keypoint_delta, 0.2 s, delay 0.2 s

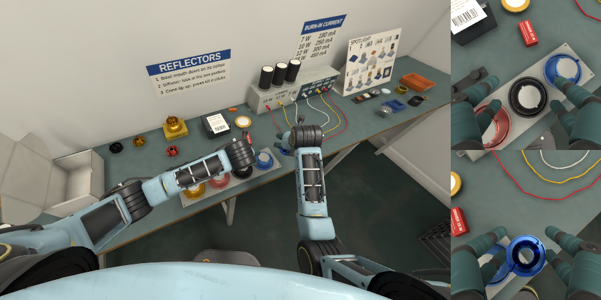R 257 541 411, 16 84 52, 96 0 -29, 49, tips 19 -32 131, 19 33 131, -19 33 131, -19 -33 131. L 65 543 357, 12 84 53, 98 0 -22, 70, tips 19 44 131, 19 -43 131, -19 -43 131, -19 43 131. Base. Camera 1456, 0 82 58, 100 0 0

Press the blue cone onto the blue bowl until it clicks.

R410516471508500504512500489t500500499i500500500m500470491r500532490 L398493478481500522468498488t500501500i500497500m500497500r500502500 B500500500
